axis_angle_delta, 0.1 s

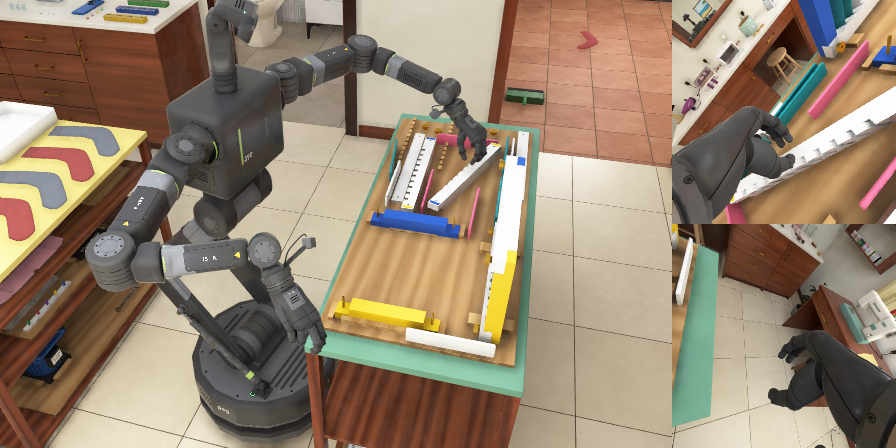R 455 -389 140, 1 0 -100, 93 -37 0, 50, tips 15 14 124, 24 79 126, 6 80 126, -10 40 66, -21 39 59. L 516 504 103, 1 0 -100, -99 16 -1, 16, tips 15 -31 124, 24 -63 126, 6 -62 125, -10 -40 66, -22 -39 59. Base. Camera 963 -1125 1171, -39 68 -63, 88 48 -3

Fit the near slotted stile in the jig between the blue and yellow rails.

right position: 0.0 0.0 0.0; rotation: 0.98 0.18 -0.03 0.1; gripper: 5.0; thumb: 0.0 0.0 0.0; index: 0.0 0.0 0.0; middle: 0.0 0.0 0.0; ring: 0.0 0.0 0.0; little: 0.0 0.0 0.0
left position: 0.0 0.0 -0.3; gripper: 2.3; thumb: 0.0 0.6 0.0; index: 0.0 -0.5 0.0; middle: 0.0 -0.6 0.0; ring: 0.0 0.0 -0.1; little: 0.0 0.0 0.0
base: 0.0 0.0 0.0
